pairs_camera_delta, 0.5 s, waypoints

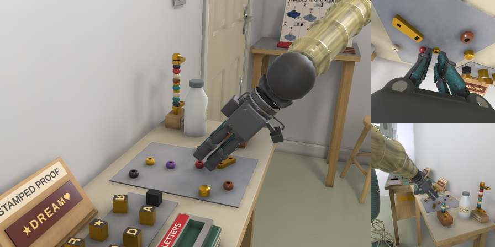R 49 65 806, -62 65 44, -29 33 -90, 16. Camera 399, 2 -93 -36

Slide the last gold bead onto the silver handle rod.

position x=+32 y=-99 z=+20 rotation rx=-2.6 ry=-0.6 rz=+1.3 grip=-7
